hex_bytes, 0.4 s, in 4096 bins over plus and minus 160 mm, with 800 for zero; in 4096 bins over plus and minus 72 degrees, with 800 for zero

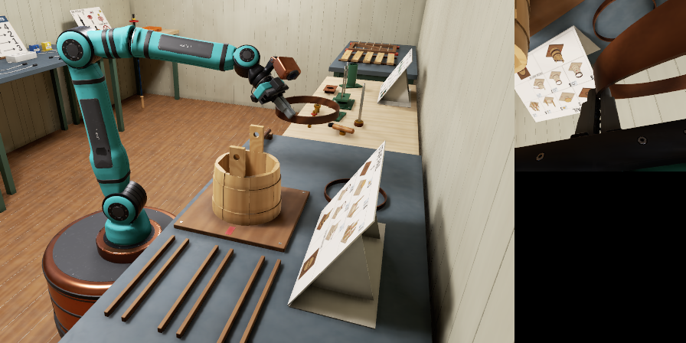R 114 422 1249, 63 61 -48, 61 -1 79, 4. Base. Camera 1489, 1 45 89, 100 -2 0

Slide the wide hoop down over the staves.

73E36E6858AB7F4888FFF800800800
